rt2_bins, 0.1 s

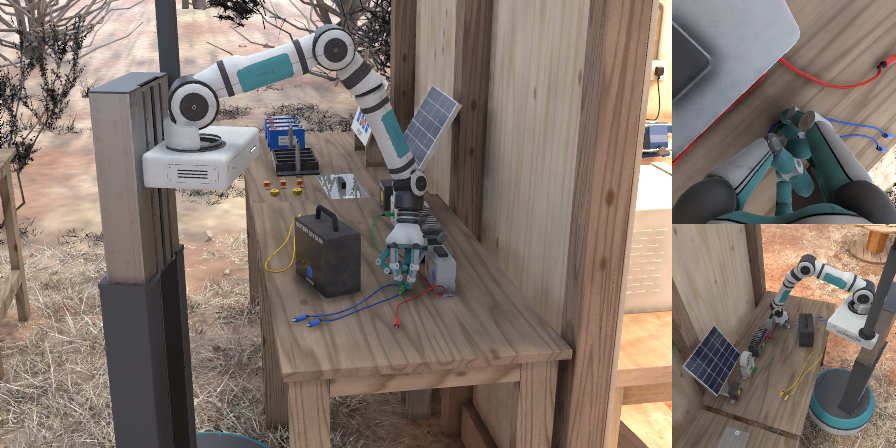R 567 78 22, -1 -40 -92, -96 -24 11, 28, tips 0 32 91, 11 -8 149, 2 7 146, -16 22 108, 18 6 106. Base. Camera 718 -1948 897, -15 93 -33, 99 16 -1

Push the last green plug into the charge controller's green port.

0 122 137 138 139 122 106 216 128 128 128 129 127 129 129 128 129 128 128 128 128 128 128 128 128 128
